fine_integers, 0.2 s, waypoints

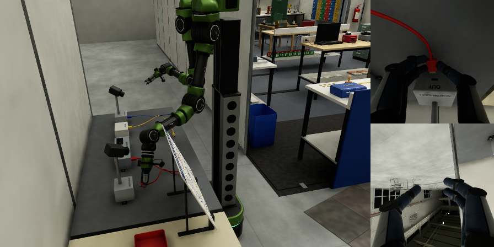R 346 -593 232, 76 -31 -57, 38 93 -1, 45, tips 0 -32 146, 12 31 147, -12 30 147. L 490 548 51, 17 -7 -98, 14 99 -5, 15, tips 0 16 145, 12 -18 145, -12 -15 147. Base. Camera 511 1711 899, -18 -89 -42, -98 21 -3
34555,-59260,23170,4182,21465,-2281,4502,0,-3162,14590,1151,3054,14686,-1152,3046,14675,48987,54818,5060,1975,29556,-882,1504,0,1564,14530,1152,-1792,14539,-1151,-1509,14680,0,0,0

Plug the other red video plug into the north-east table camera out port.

34552,-59267,23165,4189,21467,-2268,4515,0,-3143,14589,1151,3031,14685,-1152,3105,14678,49226,54883,5070,1992,29556,-885,14,0,-128,13867,1151,-707,14143,-1151,454,13803,3,-2,-1
